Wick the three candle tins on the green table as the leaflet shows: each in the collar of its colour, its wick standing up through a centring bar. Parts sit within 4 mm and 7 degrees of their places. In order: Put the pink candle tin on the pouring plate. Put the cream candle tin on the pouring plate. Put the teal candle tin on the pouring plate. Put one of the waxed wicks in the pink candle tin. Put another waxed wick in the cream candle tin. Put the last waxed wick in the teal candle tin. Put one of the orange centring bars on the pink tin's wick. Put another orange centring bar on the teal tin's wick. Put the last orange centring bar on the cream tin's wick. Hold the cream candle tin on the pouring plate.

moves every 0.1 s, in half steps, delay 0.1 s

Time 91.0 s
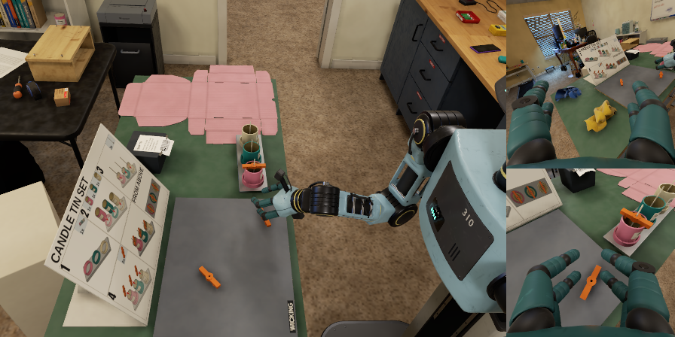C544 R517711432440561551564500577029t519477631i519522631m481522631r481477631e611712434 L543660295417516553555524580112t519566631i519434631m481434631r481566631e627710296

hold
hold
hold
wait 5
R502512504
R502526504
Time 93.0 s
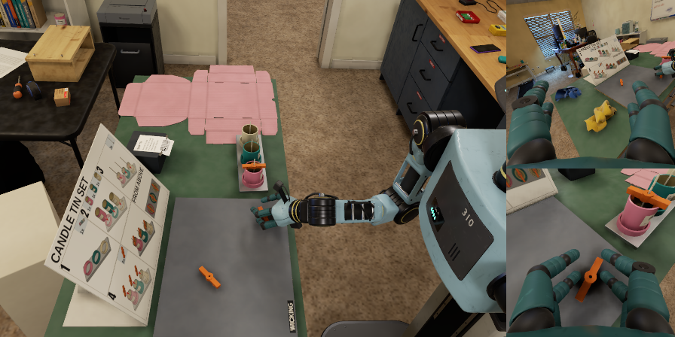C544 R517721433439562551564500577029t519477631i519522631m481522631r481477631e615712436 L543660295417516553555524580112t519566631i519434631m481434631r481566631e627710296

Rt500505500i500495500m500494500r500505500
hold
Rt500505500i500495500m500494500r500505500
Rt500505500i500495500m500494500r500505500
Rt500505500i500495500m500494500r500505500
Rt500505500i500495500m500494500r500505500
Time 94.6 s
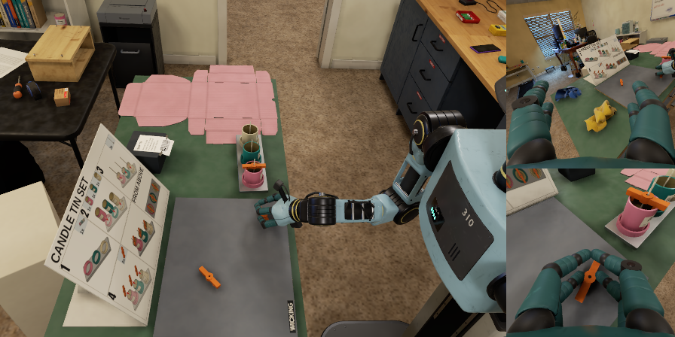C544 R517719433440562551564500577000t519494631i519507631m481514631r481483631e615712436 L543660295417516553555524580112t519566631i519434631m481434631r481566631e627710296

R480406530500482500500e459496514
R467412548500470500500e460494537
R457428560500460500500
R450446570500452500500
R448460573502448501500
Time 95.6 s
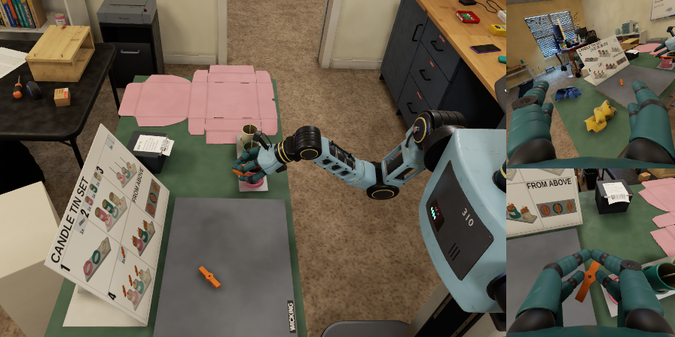C544 R499699454423562514518499598000t519494631i519507631m481514632r481483631e604708454 L543660295417516553555524580112t519566631i519434631m481434631r481566631e627710297

R466480595500448503500
R481478596500448503500
R497478598499448502500
R516476595499448502500
R533476592500448500500
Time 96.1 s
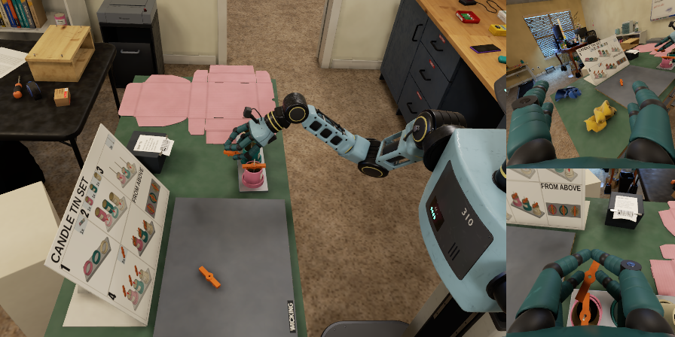C544 R494695472423562486482499598000t519494631i519507631m481514632r481483631e602700469 L543660295417516553555524580112t519566631i519434631m481434631r481566631e627709297

R546476585500448500500
R555478576500452500500
R557488570499460502500
R554500561499470502500
R539516544500482500500
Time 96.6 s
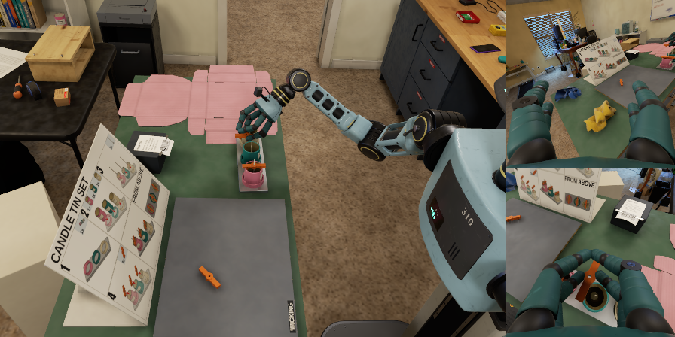C544 R502692486430562464454499589000t519494631i519507631m481514632r481483631e603693480 L543660295417516553555524580112t519566631i519434631m481434631r481566631e627709297

R524524525
R511522508
hold
hold
hold
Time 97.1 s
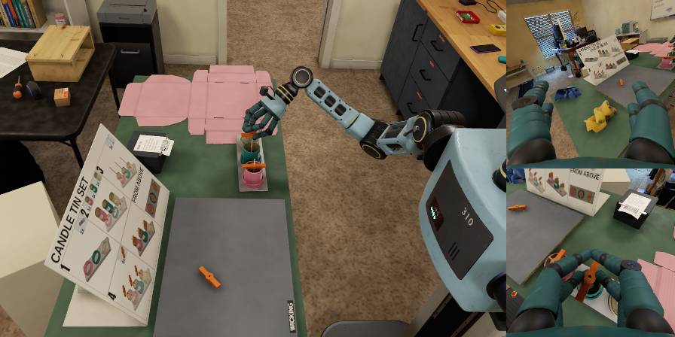C544 R507695492433562458447499585000t519494631i519507631m481514632r481483631e605692481 L542660295417516553555524580112t519566631i519434631m481434631r481566631e627709297

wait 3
R502498497
hold
hold
R501498498
hold
hold
R501510498500504500500
R503522500500508500500
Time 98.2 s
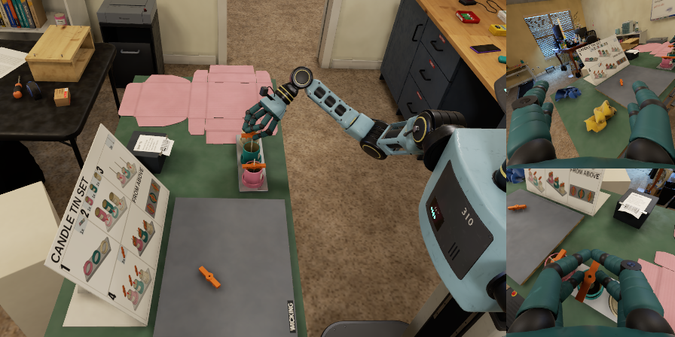C544 R507695491433562459447499585000t519494631i519507631m481514632r481483631e605692481 L543660295417516553555524580112t519566631i519434631m481434631r481566631e627709297

R501534498500508500500
R502538501
R501540498
R503538500
R503536500
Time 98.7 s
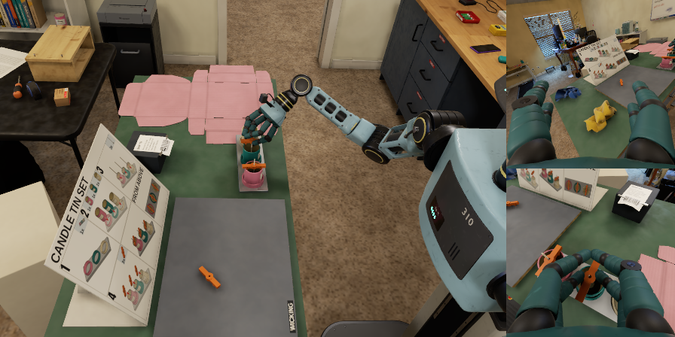C544 R507701491432562461450500587000t519494631i519507631m481514632r481483631e607694479 L543660295417516553555524580112t519566631i519434631m481434631r481566631e627709297

R503530500
hold
R501508498
hold
hold
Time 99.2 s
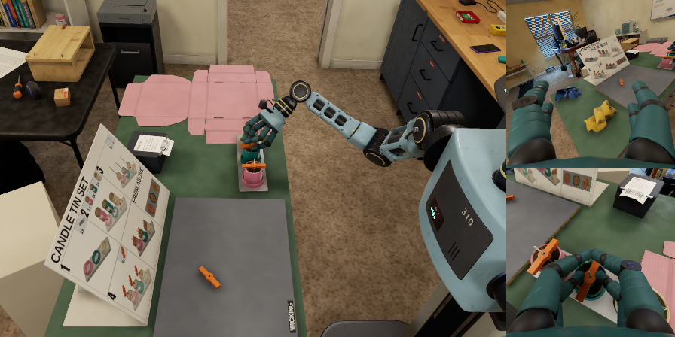C544 R507707492432562461450500587000t519494631i519507631m481514632r481483631e608696477 L543660295417516553555524580112t519566631i519434631m481434631r481566631e627709297

hold
Rt500500499i500499499m500497498r500504499
Rt500493500i500505500m500501499r500500499
Rt500486500i500513500m500507499r500496499
Rt500485501i500515501m500508500r500494500
Rt500489500m500508500r500494500
Rt500495500i500506500m500505500r500496500
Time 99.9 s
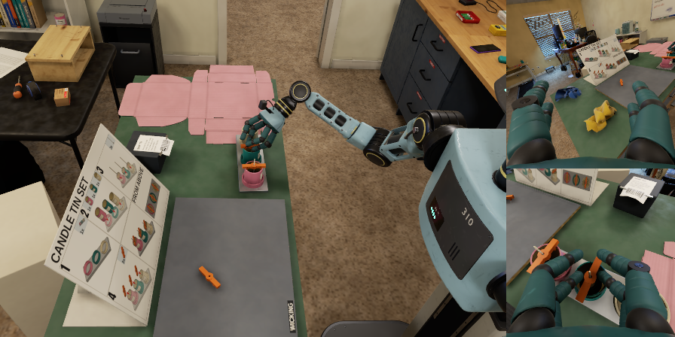C544 R507707491432562461450500587022t519480631i519519631m481519631r481480631e608696477 L543660295417516553555524580112t519566631i519434631m481434631r481566631e627709297

hold
Rm500504501r500497501
R502486501m500504501
R503464500m500505501r500497501
R499434494r500497501
R495404484m500501500r500499500
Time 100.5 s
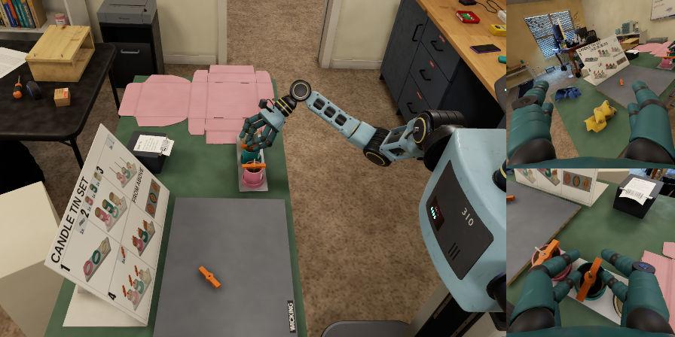C544 R507705492432562461450500587028t519478631i519522631m481523631r481477631e607696478 L543660295417516553555524580112t519566631i519434631m481434631r481566631e627709297

R486396459500502500500m500499500r500501500
R471404428500504500500m500498500
R460432400499510502500
R450460383499518504500
R448484373498526506500
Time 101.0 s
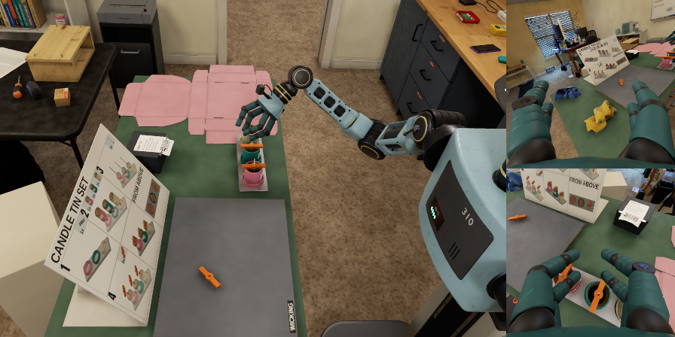C544 R503688483431563463452499588028t519478631i519522631m481523631r481477631e603692480 L543660295417516553555524580112t519566631i519434631m481434631r481566631e627709297

R447500368498530506500
R448510366498534506500
R451516366498534506500
R455518364497534508500
R460518360497534508500
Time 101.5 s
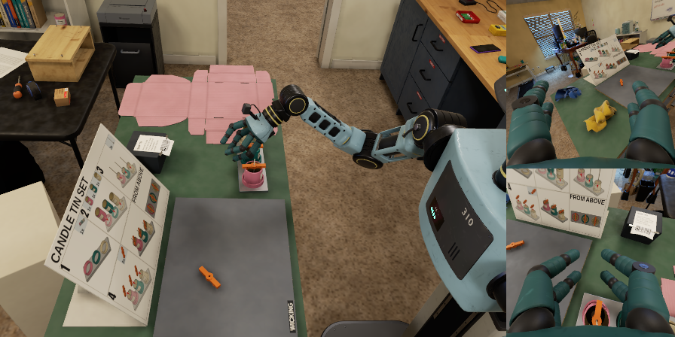C544 R492688458424561478471499596028t519478631i519522631m481523631r481477631e597697473 L543660295417516553555524580112t519566631i519434631m481434631r481566631e627709297

R466518359497536508500
R470520357498536506500
R475520356500536507500
R480520357500534507500
R485520356500534507500e464510388
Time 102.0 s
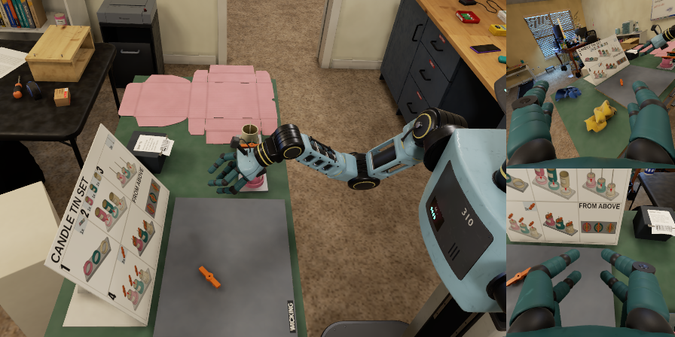C544 R484692432419558496495500600029t519477631i519522631m481523631r481478631e589703455 L543660295417516553555524580112t519566631i519434631m481434631r481566631e627709297

R491520356501534506500e465502386
R495522354501536506500e469494384
R498522356501534506500e472486381
R500528360501530506500e477480388
R501538366501524506500e483478400
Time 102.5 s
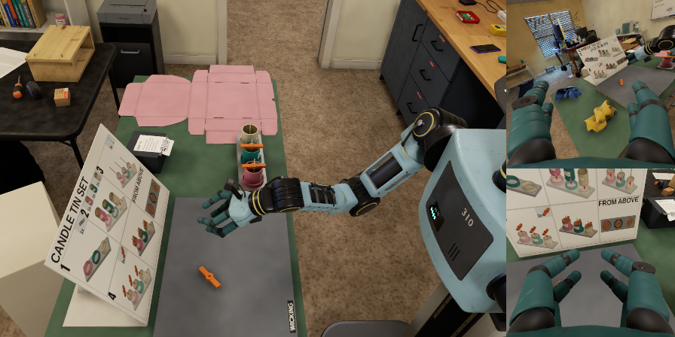C544 R482697404418556516519500598029t519477631i519522631m481523631r481478631e582703432 L543660295417516553555524580112t519566631i519434631m481434631r481566631e627709297

R501550388499516504500e489480422
R501562418
R502564451
R502558477
R503542492
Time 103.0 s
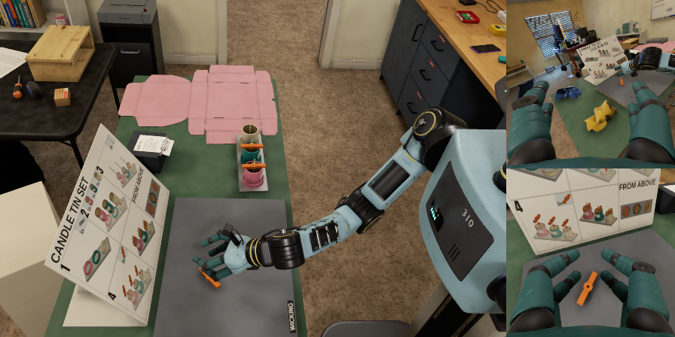C544 R481707383420553526531500595029t519477631i519522631m481523631r481478631e580700417 L543660294417516553555524580112t519566631i519434631m481434631r481566631e627710297

hold
hold
hold
hold
hold
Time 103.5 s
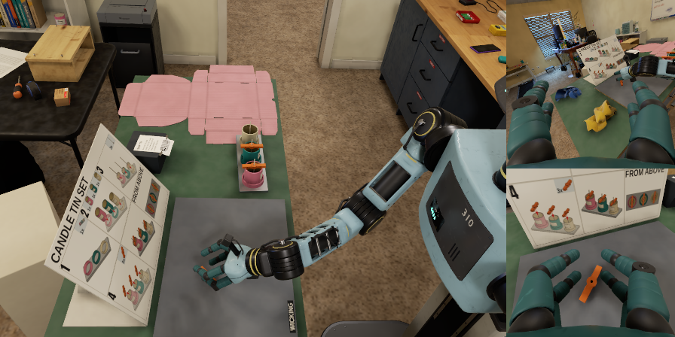C544 R481712382419554525530500595029t519477631i519522631m481523631r481478631e582701417 L543660295417516553555524580112t519566631i519434631m481434631r481566631e627710297

hold
hold
R502498504
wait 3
R502512504
R502526504
R502538504
R502540504
